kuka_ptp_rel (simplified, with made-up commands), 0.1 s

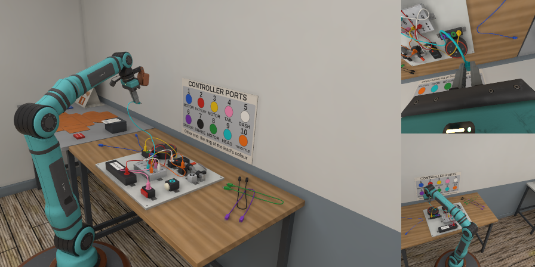R joints -18 -14 91 -8 86 26, 533 124 332, 31 -3 -95, 14 99 1, 12. Base. Camera -463 -1189 725, 72 61 -33, 66 -75 3

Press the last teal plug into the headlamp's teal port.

PTP_REL {A1 2.84, A2 0.48, A3 -2.29, A4 0.54, A5 4.49, A6 5.14}
GRIP(0.0)
